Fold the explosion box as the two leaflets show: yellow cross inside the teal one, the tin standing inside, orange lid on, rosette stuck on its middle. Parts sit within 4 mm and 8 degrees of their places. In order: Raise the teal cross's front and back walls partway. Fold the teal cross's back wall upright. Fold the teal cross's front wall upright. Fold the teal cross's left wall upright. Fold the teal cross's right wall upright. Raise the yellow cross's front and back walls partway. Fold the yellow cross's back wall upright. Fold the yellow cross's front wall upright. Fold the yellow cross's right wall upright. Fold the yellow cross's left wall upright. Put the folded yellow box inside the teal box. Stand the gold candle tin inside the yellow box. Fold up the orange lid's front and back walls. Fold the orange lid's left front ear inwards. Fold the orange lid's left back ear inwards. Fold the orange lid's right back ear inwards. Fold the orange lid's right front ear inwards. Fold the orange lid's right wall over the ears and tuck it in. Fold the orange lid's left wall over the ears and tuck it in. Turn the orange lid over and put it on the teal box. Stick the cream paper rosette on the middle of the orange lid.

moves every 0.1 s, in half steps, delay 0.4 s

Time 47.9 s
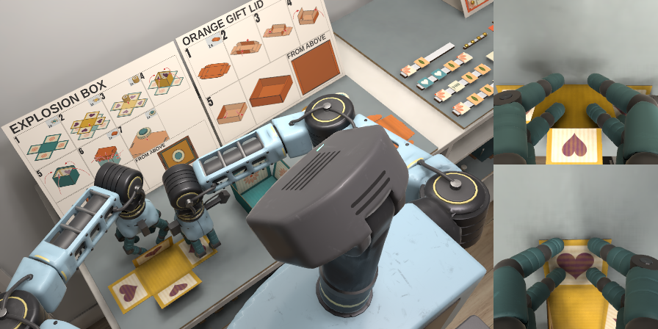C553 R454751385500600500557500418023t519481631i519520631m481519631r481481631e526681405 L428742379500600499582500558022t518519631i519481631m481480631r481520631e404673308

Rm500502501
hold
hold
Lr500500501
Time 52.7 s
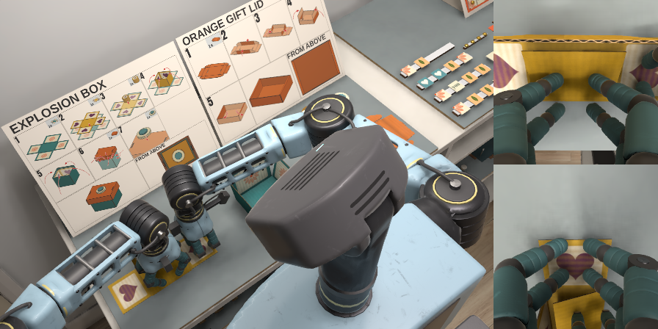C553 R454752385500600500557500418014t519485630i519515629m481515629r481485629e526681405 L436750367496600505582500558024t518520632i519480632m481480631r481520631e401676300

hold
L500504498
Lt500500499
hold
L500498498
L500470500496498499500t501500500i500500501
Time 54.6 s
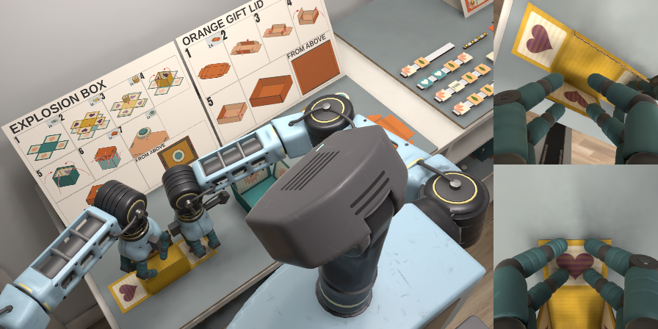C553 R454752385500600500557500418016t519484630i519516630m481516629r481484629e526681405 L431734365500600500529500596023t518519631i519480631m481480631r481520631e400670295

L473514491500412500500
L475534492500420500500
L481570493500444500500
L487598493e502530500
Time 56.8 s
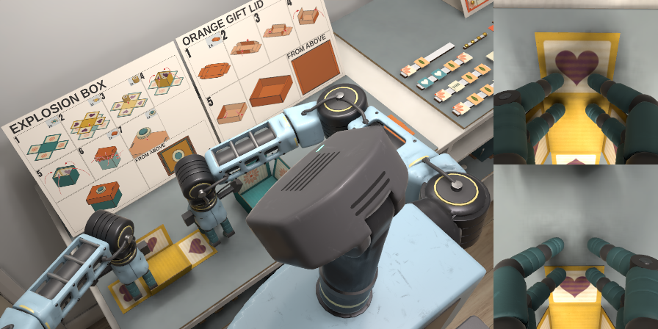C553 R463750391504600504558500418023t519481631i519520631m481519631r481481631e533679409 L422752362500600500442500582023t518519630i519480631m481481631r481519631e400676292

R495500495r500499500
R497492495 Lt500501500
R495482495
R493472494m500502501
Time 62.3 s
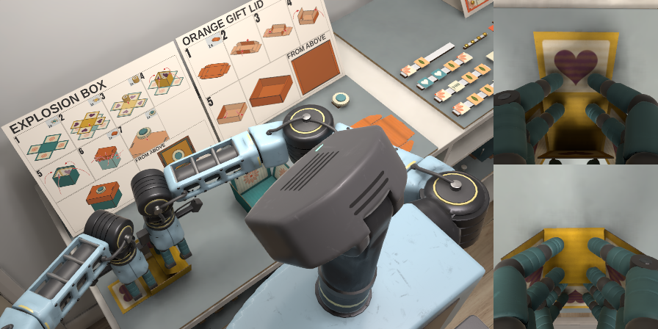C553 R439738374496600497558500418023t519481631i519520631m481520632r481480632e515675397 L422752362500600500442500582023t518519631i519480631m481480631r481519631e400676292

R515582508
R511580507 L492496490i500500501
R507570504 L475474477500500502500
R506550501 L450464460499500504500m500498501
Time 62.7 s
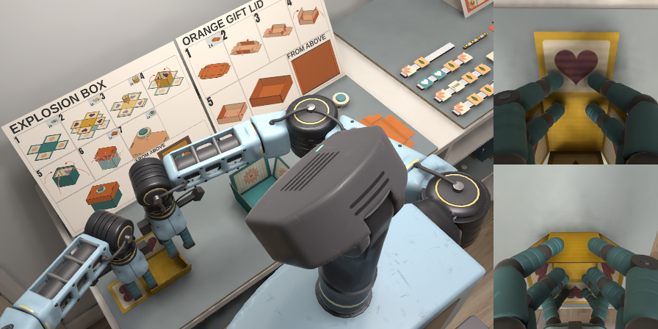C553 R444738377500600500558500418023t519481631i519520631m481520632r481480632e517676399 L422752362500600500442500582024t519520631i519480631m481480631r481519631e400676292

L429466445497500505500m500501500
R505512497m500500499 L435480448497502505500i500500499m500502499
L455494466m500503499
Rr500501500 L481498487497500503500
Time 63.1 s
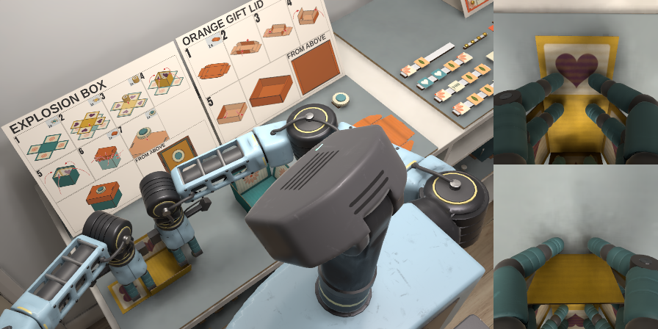C553 R445750379501600500558499418023t519481631i519520631m481520632r481480632e517681398 L419750360499600500442500582024t519520631i519480632m481478632r481519631e399675288

Rr500501500 L495500497m500501500
hold
hold
L479512484500500502500
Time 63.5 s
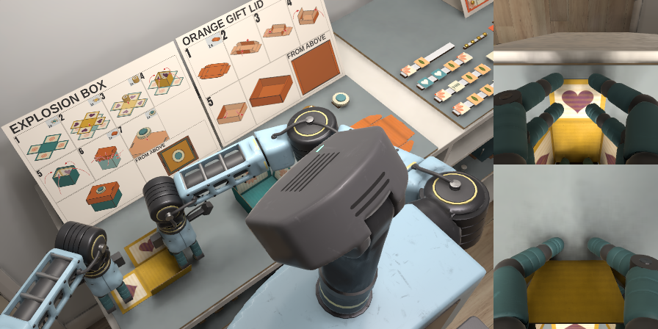C553 R445752378500600500558500418023t519481631i519520631m481519631r481480631e518681398 L410747353497600499443500582024t519520631i519480631m481480631r481519631e399673280

Rm500501501 L462524472497500503500
Rr500501501 L462530472
L481526485
L500516500
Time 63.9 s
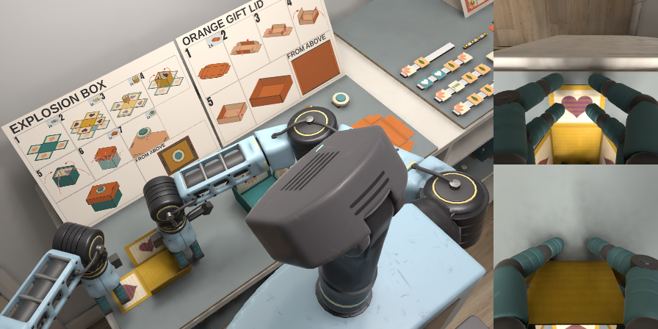C553 R445752378499600500558500418023t519481631i519520631m481520630r481480631e518681398 L409747352496600498442500582024t519520631i519480631m481480631r481519631e399674280

Rm500501502 L512508509
L514502510
hold
Rr500502501 L507494504
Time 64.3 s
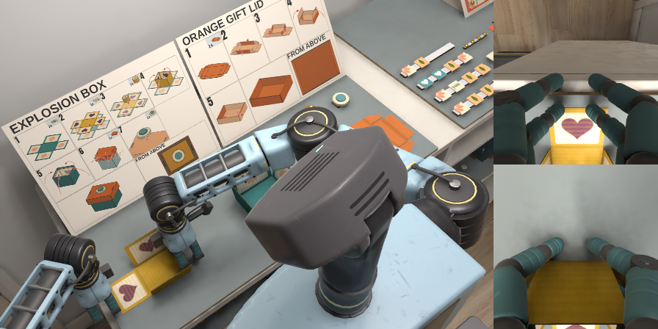C553 R445752378500600500558500418023t519481631i519520631m481519630r481480631e518681398 L404751349495600497442500582024t519520631i519480631m481480631r481519631e399675278

L507486504r500501501
R502510499 L509476506
L513466507
Rr500502500 L516460510e499484506
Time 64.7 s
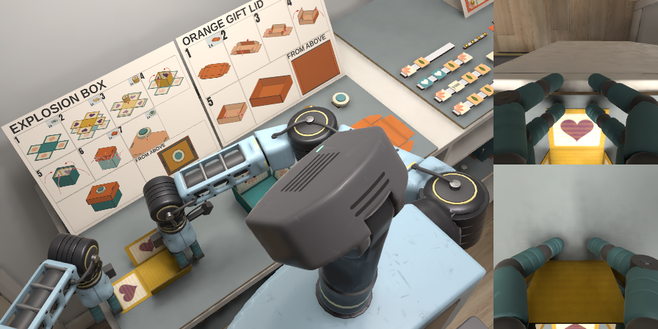C553 R445751378500600500558500418023t519481631i519520631m481519631r481480631e518681398 L405752349495600496442500582024t519520631i519480631m481481631r481519631e399675279

L521454514e498480508
Rm500502501 L527454517503500497500
L534456521503500495500
L539462526504500493500
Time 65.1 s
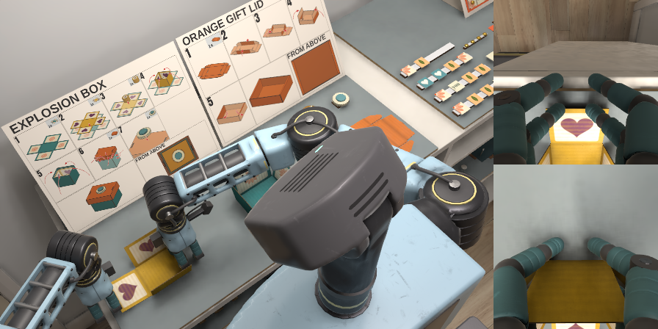C553 R445751378500600500558500418023t519481631i519520631m481519631r481480631e518681398 L405748350494600496442500582024t519520631i519480631m481480631r481519631e399673278

L542468529504500493500r500502500
L545476532504500493500
L548484531503500495500r500503501
L550492531
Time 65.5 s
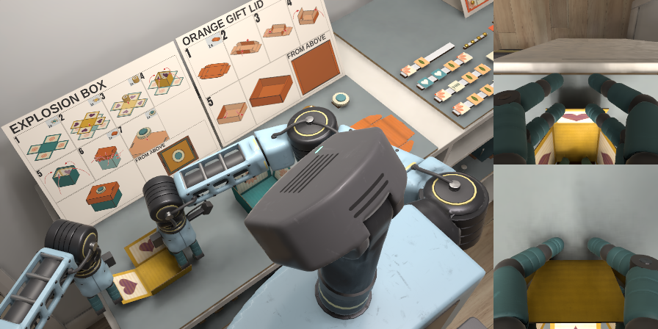C553 R445751378500600500558500418023t519481631i519520631m481519631r481480631e518681398 L408740352496600498442499582024t519520631i519480631m481481631r481519631e399671280

L548498531
L548506531r500503502
Rm500503500 L544516530499500498500
Rr500502499 L539532524r500504502
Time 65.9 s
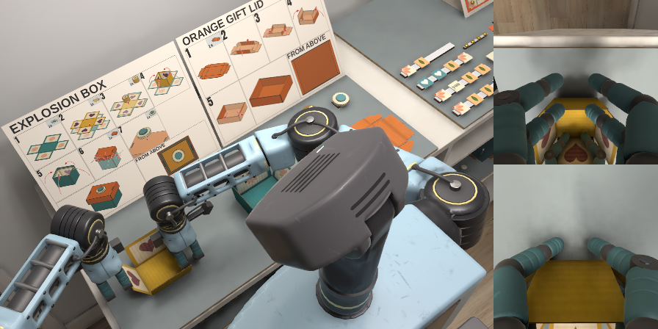C553 R445751378500600500558500418023t519481631i519520631m481519631r481480631e518681398 L415735357499600500442499582024t519520631i519480631m481480631r481519630e399670284

L532544521501500496500r500500501
L525554515505500495500r500499499
L520558511506500491500r500498499
L513558507506500491500
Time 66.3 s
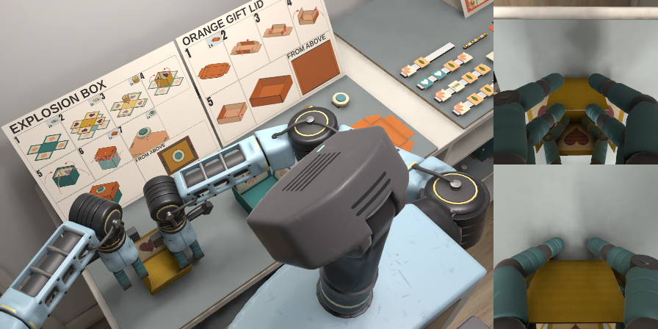C553 R445751378500600500558500418023t519481631i519520631m481520631r481481631e518682398 L422737362500600500443500582024t519520631i519480631m481480631r481521631e399671291

Rr500502501 L509552506506500493500
Rm500502502 L505536503
hold
Rr500501501
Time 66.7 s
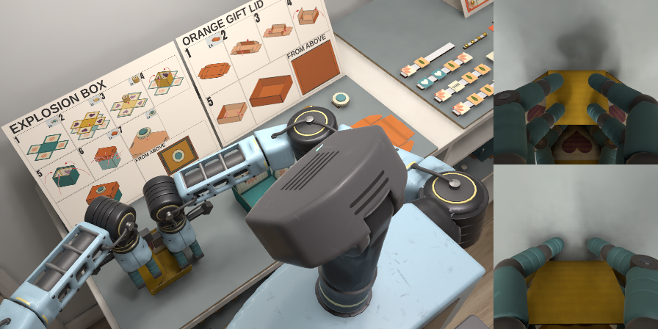C553 R445752378500600500558500418023t519481631i519520631m481520630r481480630e518682398 L426745365503600502442500582024t519520631i519480631m481480631r481520631e400675293

hold
hold
hold
hold
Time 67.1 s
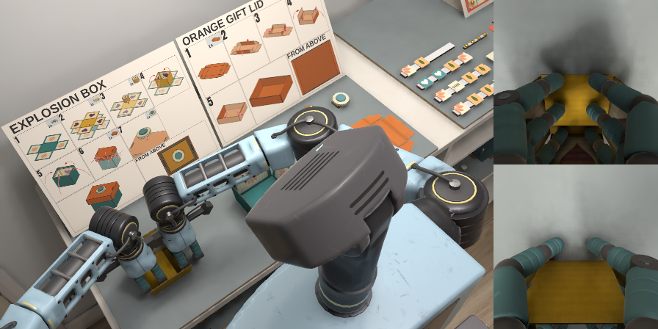C553 R445751378500600500558500418023t519481631i519520631m481520631r481480631e518681398 L427751365506600504443500582024t519520631i519480631m481480631r481520631e400677293

hold
hold
hold
Rr500502500
Lm500500501
hold
hold
hold
Lm500499501
Rm500503501
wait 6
L502498500
L504470501
L506436501499500504500e499472506
Rm500503502 L507408504497500505500e497458505
R504502499 L506402501496500507500m500500499
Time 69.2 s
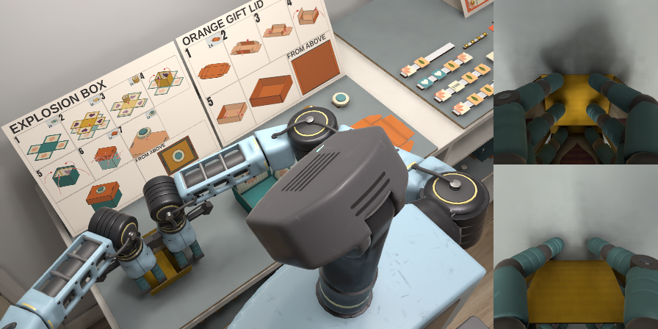C553 R445751378500600500558500418023t519481631i519520631m481520631r481480631e518681398 L427751365506600504443500582024t519520631i519480631m481481631r481520631e400677293

R501464496 L490430491494500507500
R499420496 L476462480494500509500
R495378495m500501500r500499500 L476486480
R501368496m500498499 L487496486
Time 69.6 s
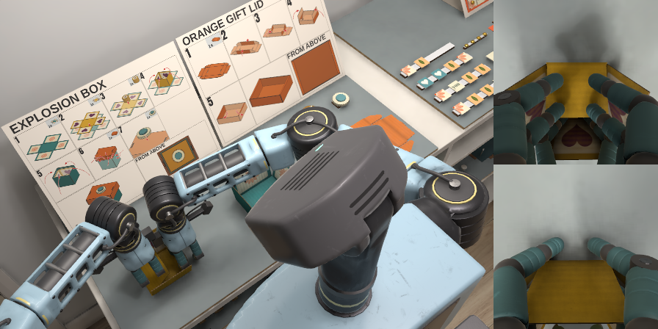C553 R445751378500600500558500418023t519481631i519520631m481520631r481480631e518681398 L428739366503600503443499582024t519520631i519480631m481480632r481520631e400672293

R529396516 L498498493498500501500
R562434541m500498499 L504498501
R588462560 L521494514
R595474565 L541488527
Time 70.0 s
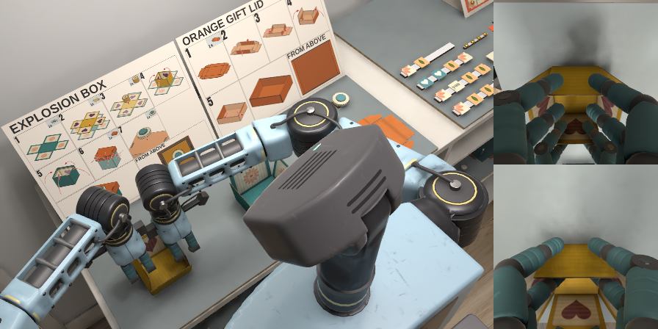C553 R444736378500600500558500418023t519481631i519520631m481522632r481481631e517674399 L424734363500600501443499582024t519520631i519480631m481480631r481520631e399670291

R571482547 L555484537
L559482538
R515496506 L543488525
hold
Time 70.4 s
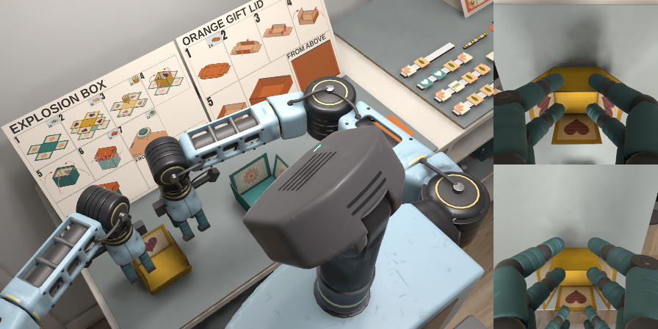C553 R455727386500600500558501418023t519481631i519520631m481520631r481480631e529670408 L426733365500600500443500582024t519520631i519480631m481480631r481520631e400670293

hold
hold
hold
hold
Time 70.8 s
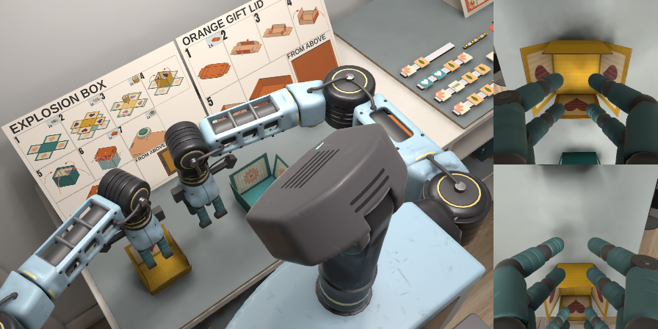C553 R460726389500600500558500418023t519481631i519520631m481520631r481480631e533669411 L434731370499600500443500582024t519520631i519480631m481480631r481520631e401669301

L502498500
Lt500504501i500496501m500496501r500504501
Lt500523503i500477503m500477503r500523503
Lt500550497i500455499m500451498r500550498
Lt500563485i500439488m500437486r500564486
Lt500550481i500446481m500444479r500556479
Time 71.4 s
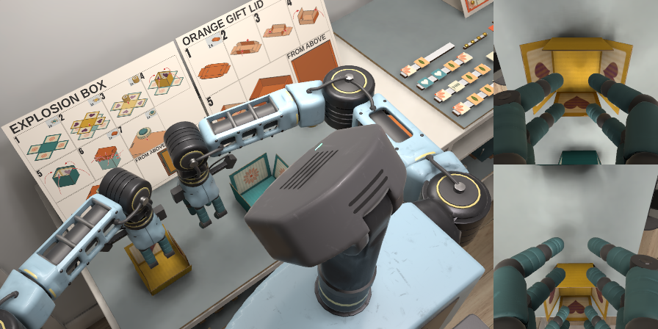C553 R460726389501600500558500418023t519481631i519520631m481520631r481480631e533669411 L434731370500600500443500582024t519520631i519480631m481480631r481520631e401669301

Lt500529482i500462480r500535480
Lt500512490
hold
Li500497497
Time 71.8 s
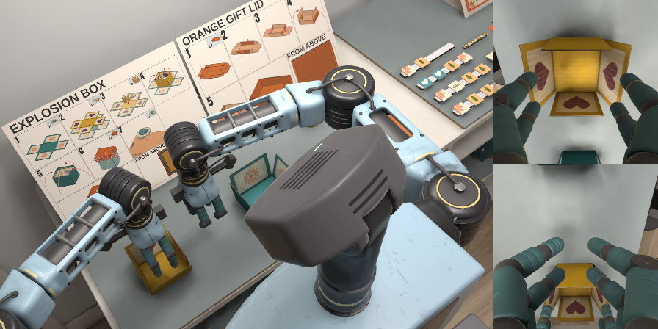C553 R460726389501600500558500418023t519481631i519520631m481520631r481480631e533669411 L434731370500600500443500582112t518575626i519433630m481431629r481570629e401669301

R496496516500484500500t500490500i500510500m500510500r500490500 L502518499t500487509i500513508m500512508r500487509
R482492545500456502500 L500550500500498500500m500513508
R467490572500432502500 L500562500t500487508i500513508r500487508
R459488587500416502500 L500546500t500491505i500512508m500509505r500489507
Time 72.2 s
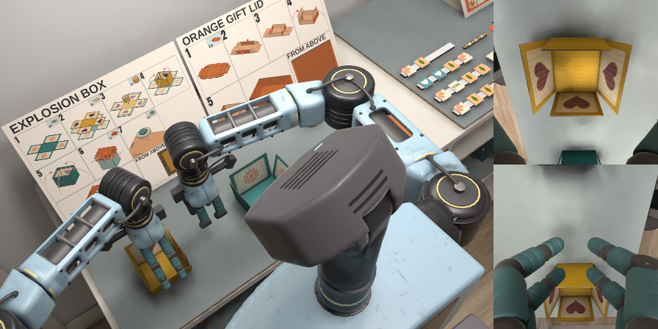C553 R460726389501600500558500418023t519481631i519520631m481520631r481480631e533669411 L434731370500600500443500582112t518591615i519406613m481406614r481594613e401669301

R458488591501410502500 L502522499t500488507i500512508m500510506r500490506
R458486591501408502500 Lt500487507i500513508m500511507r500487508
R468488577501424502500 Lt500488505i500513506m500513508r500487507
R481490549502452500500 Lt500488502i500513504m500512506r500488505
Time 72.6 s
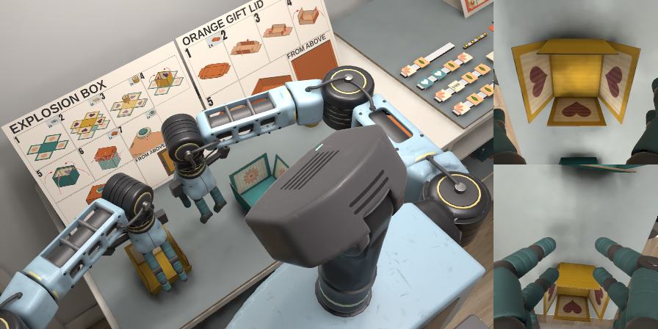C553 R456725396500600499576499435042t519471632i519529631m481529632r481471631e531669410 L434738370500600500442500581112t518578624i519419621m481418621r481581622e402673301

Lt500487500i500511502m500512503r500488502
Lt500489500i500514501m500512501r500488501
Lt500489500i500512500m500512500r500489500
R502500499501500502500 Lt500488500i500511500m500511500r500489500
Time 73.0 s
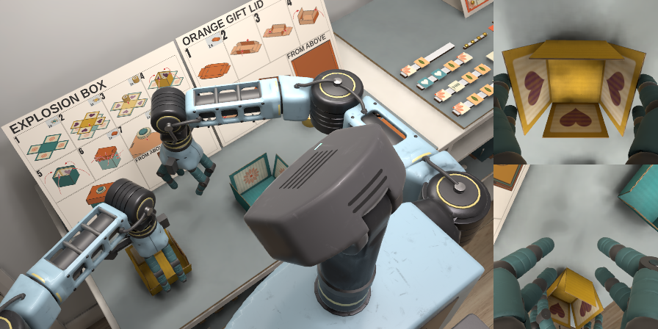C553 R450723410500600499597499478043t519471631i519530631m481530631r481470631e526668406 L434740370500600500442500581112t518564631i519433630m481430629r481568630e402673301

Lt500489500i500511500m500511500r500489500
Lt500496500i500511500m500511500r500489500
Lt500501500i500499500m500511500r500490500
Lt500496500i500504500m500502500r500499500
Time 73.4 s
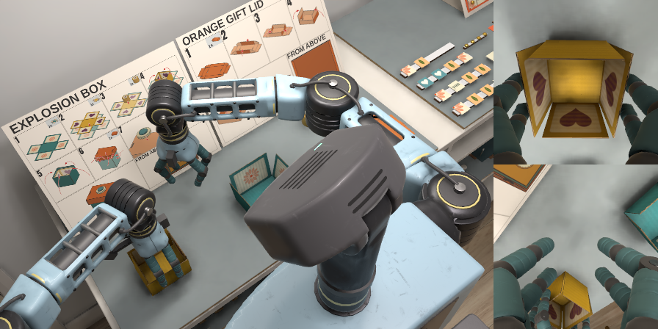C553 R449723412500600500599500483043t519471631i519530631m481530631r481470631e525668406 L434740370500600500442500581086t518550631i519447631m481444631r481554632e402673301

Lt500491500i500508501m500505501r500495501
Lt500490500i500510501m500506501r500494501
Lt500492500m500508501
Li500511501
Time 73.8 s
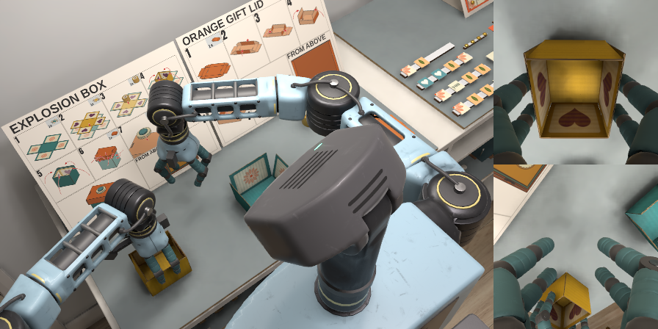C553 R449723412500600500599500483043t519471631i519530631m481530631r481470631e526668406 L434740370500600500442500581078t518546631i519451631m481452631r481546631e402673301

L502494499r500495500
L502466499
L502432499
L502406500
L501396502e501456502
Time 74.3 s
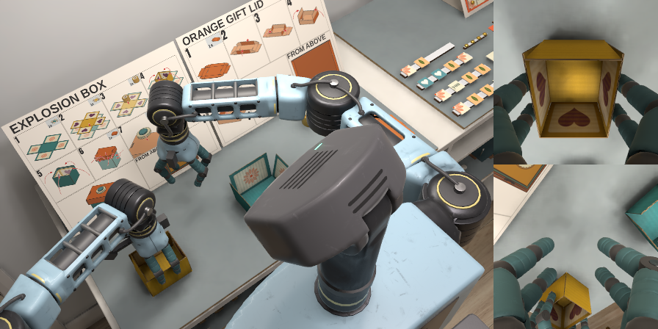C553 R449723412500600500599500483043t519471631i519530631m481530631r481470631e526668406 L434740370500600500442500581076t519544631i519452631m481452631r481545632e402673301

L499394510e505454514
L499400518
L500430516
L502462509
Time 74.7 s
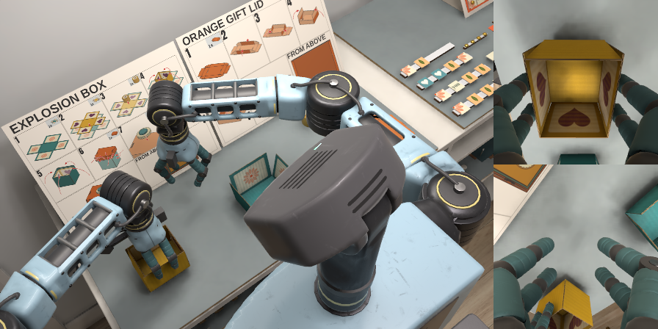C553 R449723412500600500599500483043t519471631i519530631m481530631r481470631e526668406 L433729370500600501442499581076t519544631i519452632m481452632r481545632e401668301

hold
hold
hold
L502498499
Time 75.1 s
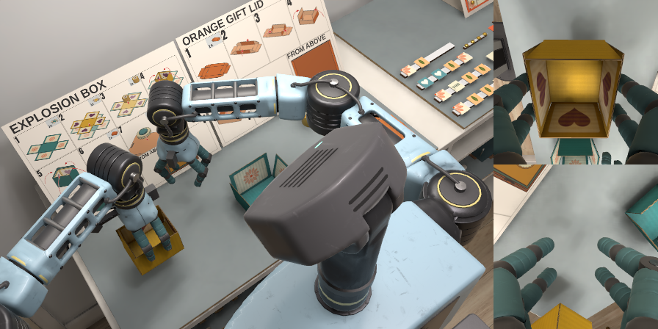C553 R449723412500600500599500483043t519471631i519530631m481530631r481470631e526667406 L433715373500600500442500581076t519544631i519452632m481452632r481545632e402663303

B500497500
B500489500
B500477500
B500465501
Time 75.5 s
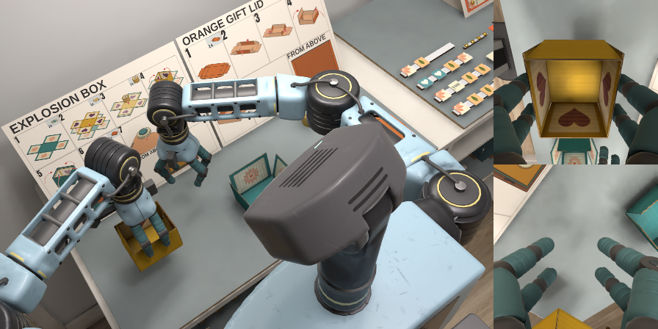C553 R449723412500600500599500483043t519471631i519530631m481530631r481470631e526667406 L433714373500600500442500581076t519544631i519452632m481452632r481545632e402662303

B500454501
B501445500
B501439500
B500436501
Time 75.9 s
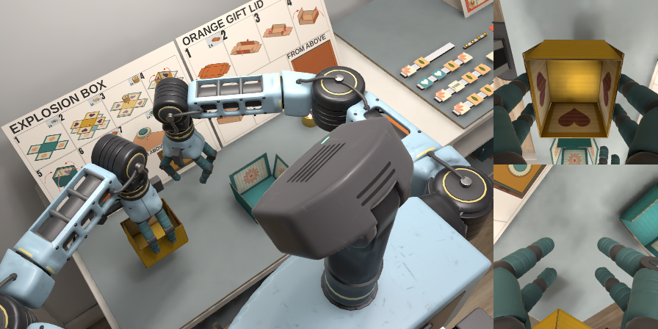C553 R455723417500600500599500483043t519471631i519530631m481530631r481470631e533667412 L439714377500600500442500581076t519544631i519452632m481452632r481545632e409662308

B500434501
B501435500
B501439500
B500445501
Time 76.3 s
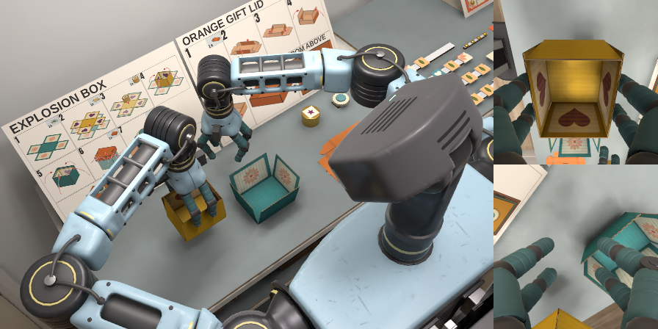C553 R476723432500600500599500484043t519471631i519530631m481530631r481470631e553667426 L460714392500600500442500581076t519544631i519452632m481452632r481545632e430662322

B500453501
B500463500
B500474500
B500486500
